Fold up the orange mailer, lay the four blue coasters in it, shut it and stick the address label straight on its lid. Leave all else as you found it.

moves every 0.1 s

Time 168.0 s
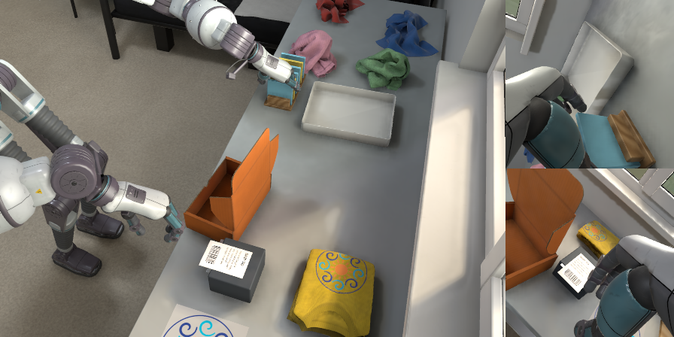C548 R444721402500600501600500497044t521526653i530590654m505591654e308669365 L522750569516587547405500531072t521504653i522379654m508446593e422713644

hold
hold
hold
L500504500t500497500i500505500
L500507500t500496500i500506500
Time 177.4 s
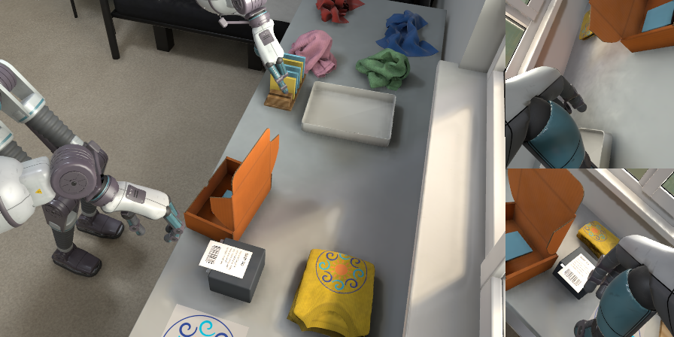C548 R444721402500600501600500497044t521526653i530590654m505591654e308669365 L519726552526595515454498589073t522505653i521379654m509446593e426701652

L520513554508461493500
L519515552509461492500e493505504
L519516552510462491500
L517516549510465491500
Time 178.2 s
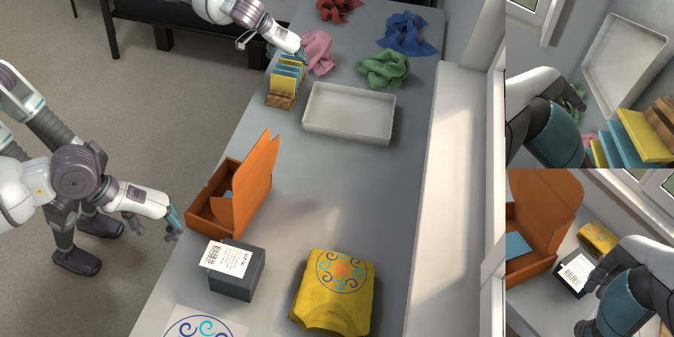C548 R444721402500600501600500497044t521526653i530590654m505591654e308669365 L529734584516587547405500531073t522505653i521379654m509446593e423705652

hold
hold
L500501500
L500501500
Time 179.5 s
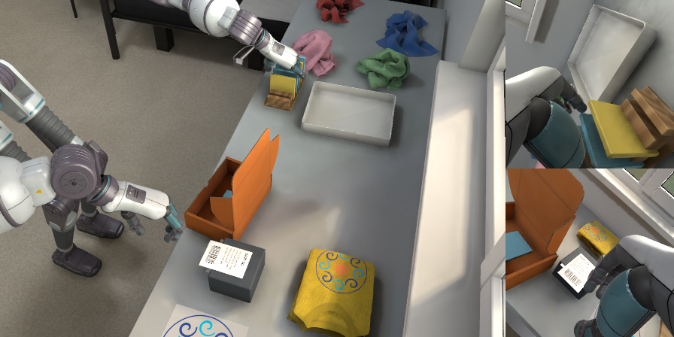C548 R444721402500600501600500497044t521526653i530590654m505591654e308669365 L528749584516587547405500532071t522504653i521380654m509446593e419709652

hold
hold
hold
L500504500t500497500i500504500
L500507500t500495500i500506500
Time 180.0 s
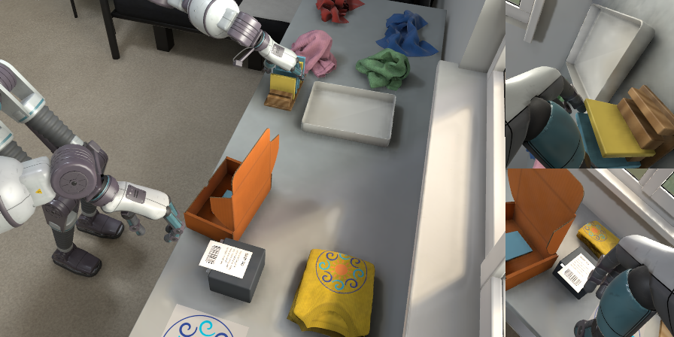C548 R444721402500600501600500497044t521526653i530590654m505591654e308669365 L528750584516587547405500532070t522504653i521381654m509446593e418710652

L500506500i500506500
Lt500496500i500506500
Lt500496500i500506500
Lt500496500i500506500
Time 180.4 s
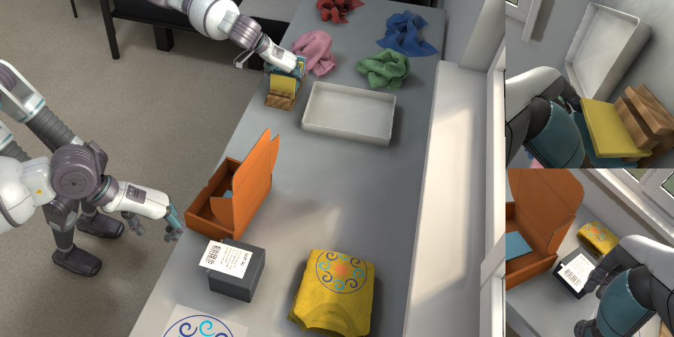C548 R444721402500600501600500497044t521526653i530590654m505591654e308669365 L528752584516587547405500532060t522498653i522389654m509446593e418710652

Lt500499500i500501500
Lt499495501i500506501m500500499
Lt500488501i501513501m500500496
Lt500482500i501518500
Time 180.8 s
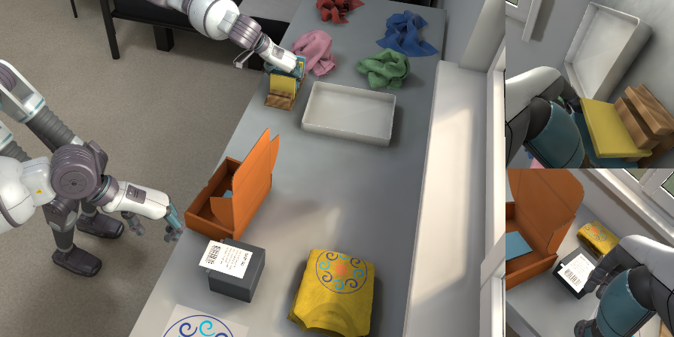C548 R444721402500600501600500497044t521526653i530590654m505591654e308669365 L528752584516587547405500532058t522497654i522391655m509446590e418710652

L500495500m500500496
L500488500m500500496e504493503
L500479500m500500496
L500473500m500500496
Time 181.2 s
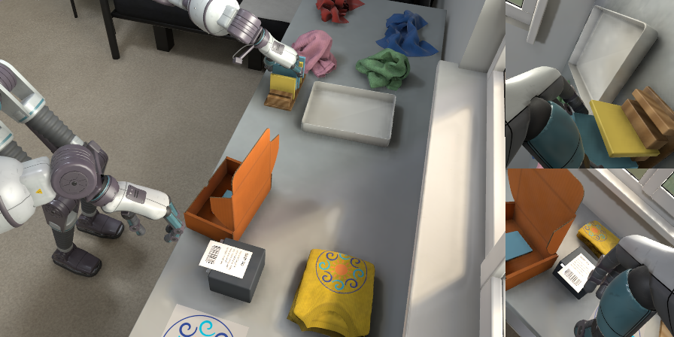C548 R444721402500600501600500497044t521526653i530590654m505591654e308669365 L528746584516587547405500533057t522496653i521392655m509446585e419708653

L501466500
L500462500m500500496
L500460500
L500461500m500500496
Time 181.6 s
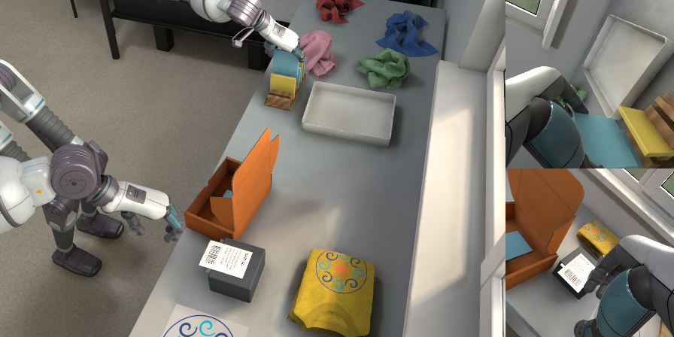C548 R444721402500600501600500497044t521526653i530590654m505591654e308669365 L528730584517587547405500533057t522496653i521392655m509446581e422704654

L500475500
Lm500499498
hold
hold
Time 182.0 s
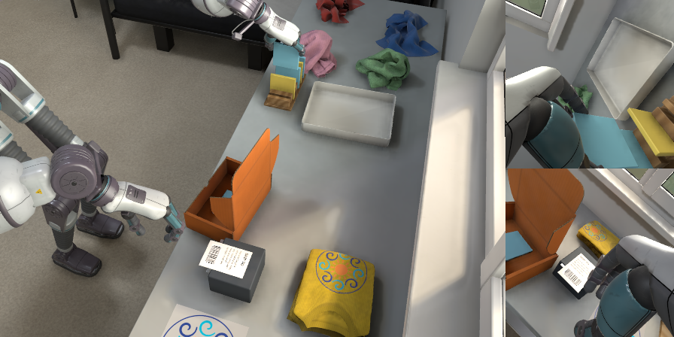C548 R444721402500600501600500497044t521526653i530590654m505591654e308669365 L528726584516587547405500532058t522496653i521392655m509445579e424702653

L493499478496516504500t500485501i501515500m500499500e499494506
L486498456492531508500t500487501i501513500e498491508
L482496446490538509500t500488501i501512500
L482497446489539510500t501489500i501510500
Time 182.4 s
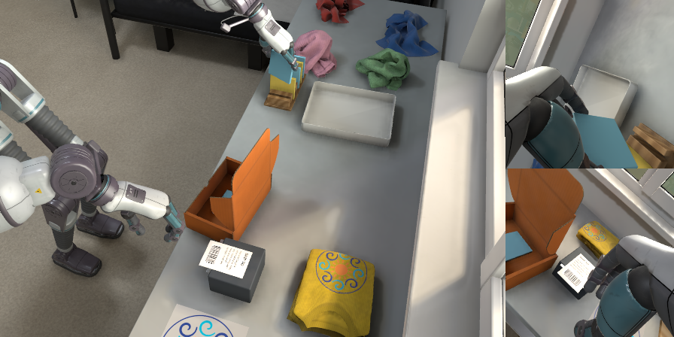C548 R444721402500600500600500497044t521526653i530590654m505591654e308669365 L522725566523593530428496569059t521497654i521392655m509444579e424700655

L482499445490539510500
L482500443491539509500t501490500i501509500
L479502441493540508500
L476503439495540507500t500490501
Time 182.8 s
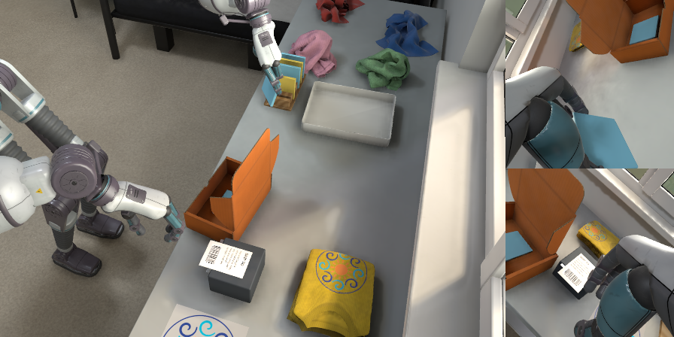C548 R444721402500600500600500497044t521526653i530590654m505591654e308669365 L514726541522597507477498597059t522497653i522391655m509444579e429700648

L475505438497538506500
L474506437498535505500
L474506437499529503500i500509500
L475504437499523502500
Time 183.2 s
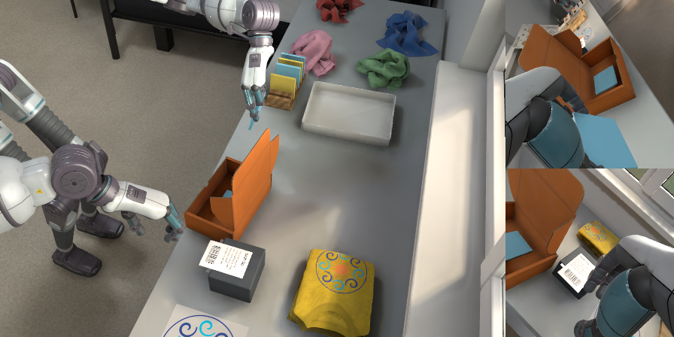C548 R444721402500600500600500497044t521526653i530590654m505591654e308669365 L503728515518598496523500597059t522497654i521391655m509444579e439704629

L475503436499516501500
L476502436500511500500
L476502436500508499500
L477502436499506499500
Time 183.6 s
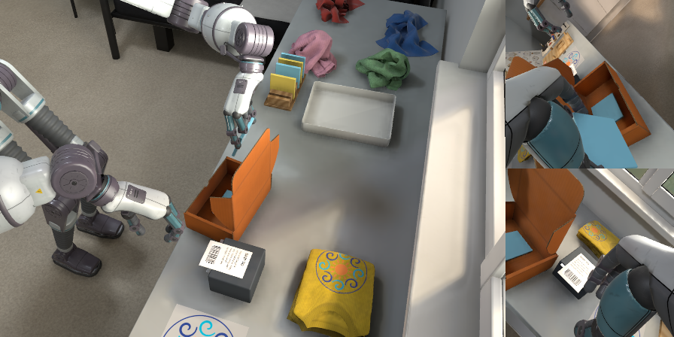C548 R444721402500600500600500497044t521526653i530590654m505591654e308669365 L493730487517598493539500592059t522497654i521391655m509444579e445707608

L477504437499505499500
L477508439499505499500
L477516448499504499500
L479525460499503500500e496510473
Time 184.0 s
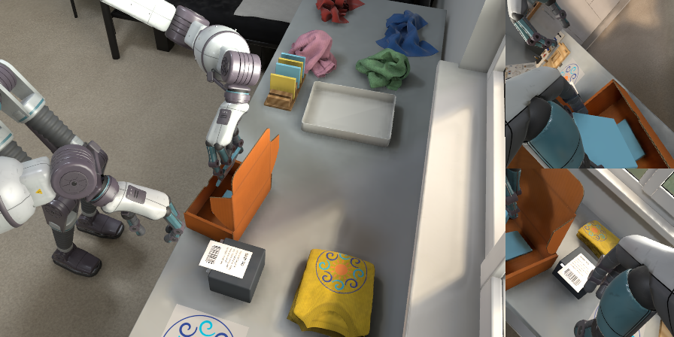C548 R444721402500600500600500497044t521526653i530590654m505591654e308669365 L483735463517598491545500589059t522497654i521391655m509444579e446710588

L484533476
L488536489
L493533497
L498525499
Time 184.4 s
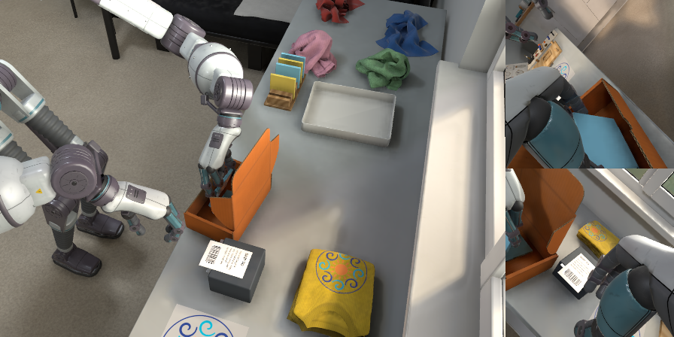C548 R444721402500600500600500497044t521526653i530590654m505591654e308669365 L479749459517598491545501589059t522497654i521391655m509444579e442716585

L501516499499500499500
L504510498
L511509495499500497500
L516510492499500496500
